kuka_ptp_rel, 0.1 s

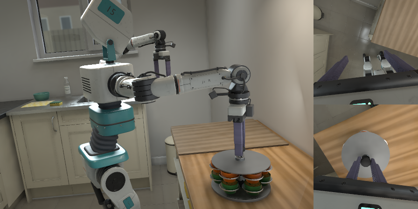R joints 70 103 -67 76 94 -94 -151, 263 -698 1000, 0 0 -100, 83 56 0, 34. L joints 126 27 -99 91 -58 98 -116, 428 104 1166, 0 0 -100, 0 -100 0, 128. Torso joints 384. Base. Camera -367 -1338 1373, 44 87 -22, 88 -47 -8

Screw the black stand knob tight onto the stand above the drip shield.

R: PTP_REL {A1 -0.03, A2 -0.02, A3 -0.05, A4 -0.06, A5 0.02, A6 0.06, A7 -0.05}
R: GRIP(24.7)
